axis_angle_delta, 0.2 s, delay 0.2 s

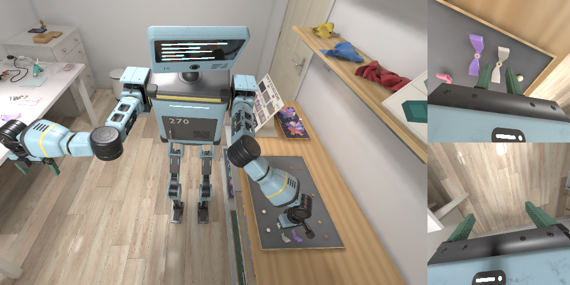R 376 -580 227, 0 0 -100, 0 100 0, 110. L 508 456 48, 0 0 -100, 22 -98 0, 30. Base. Camera 929 58 969, -72 6 -69, 1 100 8

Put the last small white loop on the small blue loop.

right position: 0.0 0.0 0.0
left position: -0.1 -0.1 -2.5
